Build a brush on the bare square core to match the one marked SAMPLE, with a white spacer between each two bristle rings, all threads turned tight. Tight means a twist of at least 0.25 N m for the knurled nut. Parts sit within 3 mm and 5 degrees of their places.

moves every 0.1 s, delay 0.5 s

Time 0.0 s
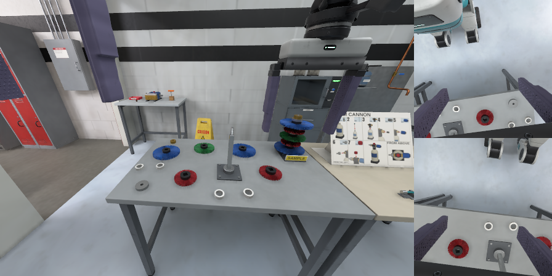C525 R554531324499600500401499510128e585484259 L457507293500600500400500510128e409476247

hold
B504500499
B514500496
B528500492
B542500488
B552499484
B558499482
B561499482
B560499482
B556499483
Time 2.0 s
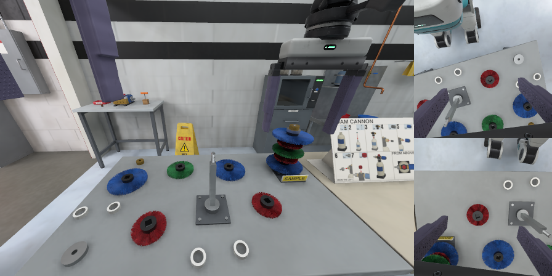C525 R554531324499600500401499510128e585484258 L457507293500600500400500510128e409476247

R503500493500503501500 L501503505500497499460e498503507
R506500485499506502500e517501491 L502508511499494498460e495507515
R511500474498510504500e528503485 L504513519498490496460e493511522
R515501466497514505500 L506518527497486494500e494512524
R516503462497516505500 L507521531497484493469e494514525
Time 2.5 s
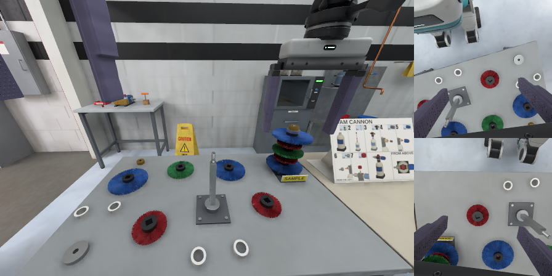C525 R554531324499600500401499510128e585484259 L457507293500600500400500510128e409476247

R515508463496517506500e539513476 L506522532497483493500e495514523
R512519471496518506500e541525486 L506522533497483493500
R509530481496518506500e536527491 L507522534497483493500
R504539488496517506500e532529494 L507522533498483493500
R501544491496517506500e528529494 L507522533498483493500
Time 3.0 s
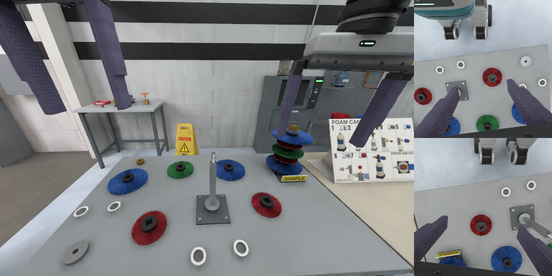C525 R559532312493600498404494528128e596484251 L459514302507600497401507492088e407480256

R501546493496517506500e526531494 L507522534497483493500
R502546493496518506500e525533493 L507522534497483493500
R502546493497518506500e522530490 L507521534498483493500e498516518
R502546493497517506500 L506521534498482493500e497518519
R501546494497517506500e518533489 L506521534497482493500
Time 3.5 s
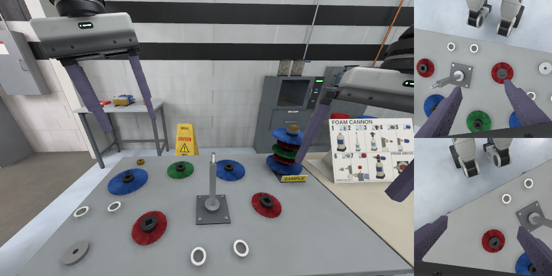C525 R563546299481598497420487558128e616496242 L463526320521598496410518460078e406486266

R502546494497517506500e517536488 L506521534497483493500
R502544494497517506500e515535487 L505522533498483493500e499517515
R501540494497515505500e512530486 L501522531498482493500e494519513
R501530496498511504500 L493523526498482493500
R501519497499508502500 L485523521498483493500
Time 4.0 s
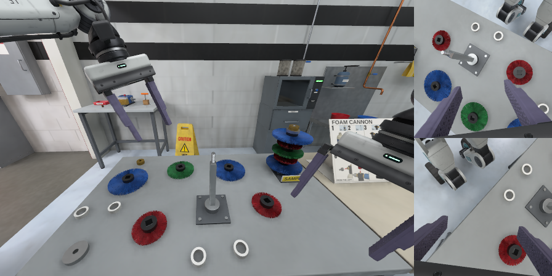C525 R564572296469595499445483582128e628512237 L467538339535594499431525432078e407493276

R501509498 L477524515497483493500
L473524512497483493500e472521493
L471525511497483493500
R500500500 L471524511497483493500
L471524511497482493500
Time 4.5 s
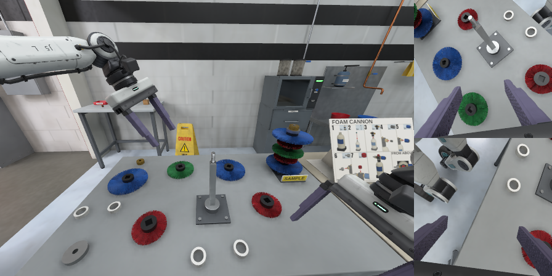C525 R565592293461592504471484594128e635529230 L466550355546589507461527412078e405502283

L471525511497482493500e478522491
L470526512497483494500
L471525512497483494500
L471524511497483493500
L470525511497483493500
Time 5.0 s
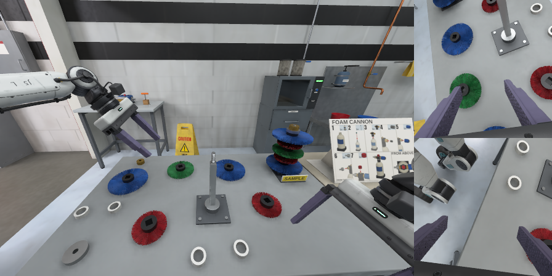C525 R565594293461592504473484595128e636530229 L450565363554582520498524403078e390514279

L469525512497483493500
L470524512497483493500e489519491
L470525512497482494500
L470525511497482494500
L471523511498483494500
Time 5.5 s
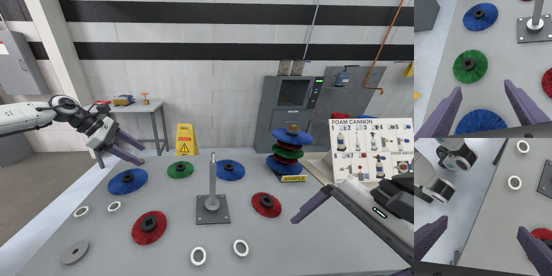C525 R565594293461592504473484595128e636530229 L434579369555577532532516407078e381525274

L473522510498485494500
L479517508498489495500
L487510505499493497500
L494505502499496499500
hold
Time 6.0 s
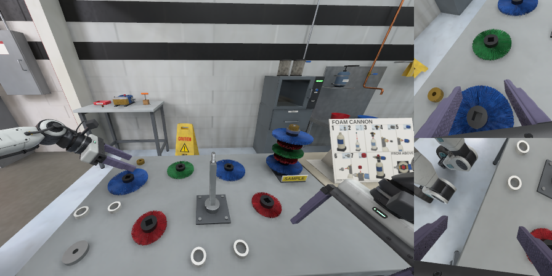C525 R565594293461592504473484595128e636530229 L419591375552573544560506420078e377532271

hold
hold
hold
L500504500
L500511500
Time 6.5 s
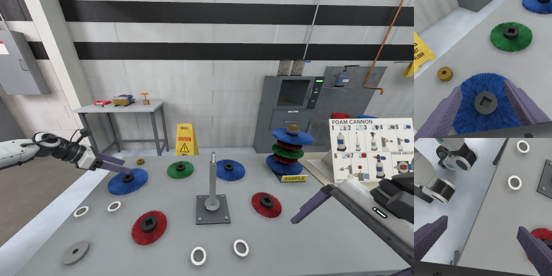C525 R565594293461592504473484595128e636530229 L411597378550571550572499430078e376536270

L499518500
L499523499501500500500
L499523499
L500520499
L500513500
L500507500
L500503500
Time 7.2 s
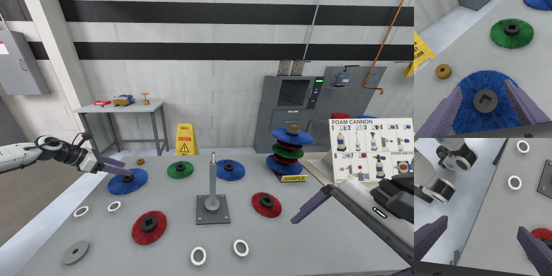C525 R565594293461592504473484595128e636530229 L411602378550571550571500430078e376537271

L500501500
hold
hold
L500500500500500500460
L500500500500500500460
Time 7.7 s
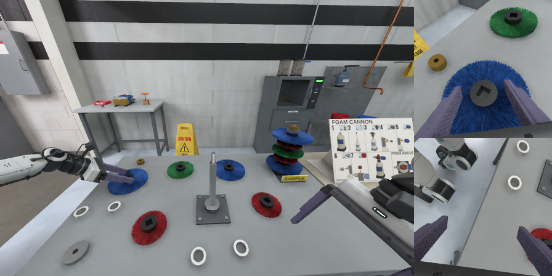C525 R565594293461592504473484595128e636530229 L411611377550570551571500430078e376541271

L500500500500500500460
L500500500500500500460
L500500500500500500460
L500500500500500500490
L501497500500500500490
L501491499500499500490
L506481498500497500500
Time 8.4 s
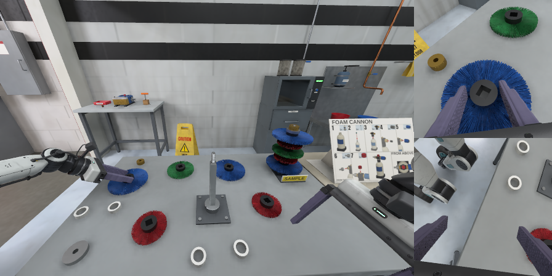C525 R565594293461592504473484595128e636530229 L411611377550570551571500430049e376541271

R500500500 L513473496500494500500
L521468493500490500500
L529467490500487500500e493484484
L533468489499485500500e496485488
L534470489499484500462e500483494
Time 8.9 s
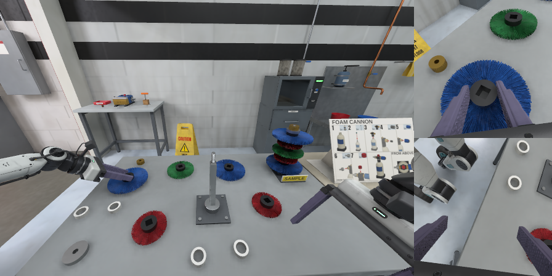C525 R565594293461592504473484595128e636530229 L411608377549571552572501431049e376540271

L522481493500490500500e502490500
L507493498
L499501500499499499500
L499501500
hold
